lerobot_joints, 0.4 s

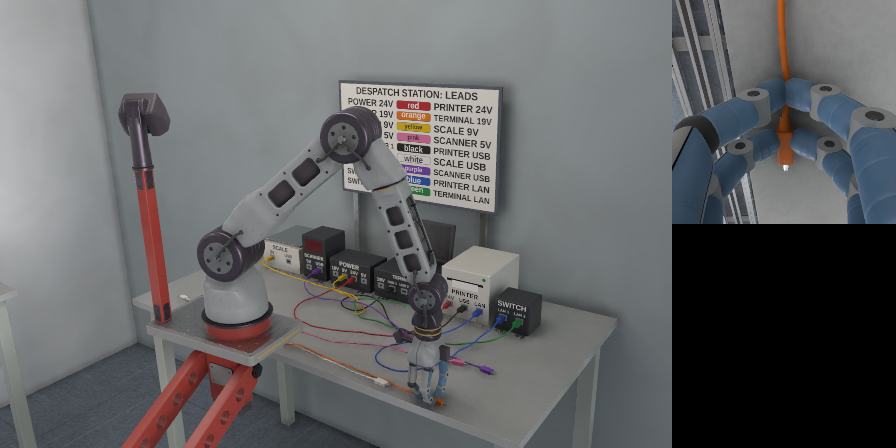R joints 79 42 118 -1 20 -71, 360 -469 815, -1 0 -100, 99 -12 -1, 0, tips 19 -4 147, 18 6 147, -18 11 146, -18 -11 146. Torso joints 441. Base. Camera -838 -1025 1661, 80 52 -31, 54 -84 -4
{"j1.pos": 78.7, "j2.pos": 42.3, "j3.pos": 118.0, "j4.pos": -1.0, "j5.pos": 20.0, "j6.pos": -71.1, "grip.pos": 0, "thumb_x.pos": 18.7, "thumb_y.pos": -4.0, "thumb_z.pos": 147.0, "index_x.pos": 18.4, "index_y.pos": 6.5, "index_z.pos": 146.9, "middle_x.pos": -18.4, "middle_y.pos": 11.2, "middle_z.pos": 146.0, "ring_x.pos": -18.4, "ring_y.pos": -10.5, "ring_z.pos": 145.6, "t1.pos": 441.0, "forward.pos": 0.0, "left.pos": 0.0, "turn_left.pos": 0.0}

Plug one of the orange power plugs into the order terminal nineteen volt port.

{"j1.pos": 76.3, "j2.pos": 34.8, "j3.pos": 121.0, "j4.pos": -0.9, "j5.pos": 24.4, "j6.pos": -73.1, "grip.pos": 0, "thumb_x.pos": 18.7, "thumb_y.pos": 19.7, "thumb_z.pos": 133.1, "index_x.pos": 18.4, "index_y.pos": -26.6, "index_z.pos": 125.9, "middle_x.pos": -18.4, "middle_y.pos": -19.9, "middle_z.pos": 128.1, "ring_x.pos": -18.4, "ring_y.pos": 18.9, "ring_z.pos": 128.9, "t1.pos": 441.0, "forward.pos": 0.0, "left.pos": 0.0, "turn_left.pos": 0.0}
